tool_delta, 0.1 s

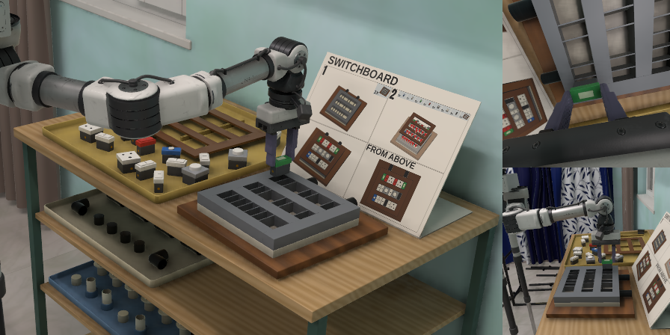R 94 708 1626, -1 100 0, -77 0 -63, 43. Base. Camera 818, 2 41 91, 100 -5 0

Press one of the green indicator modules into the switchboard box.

R500501515500500500490 B500500500
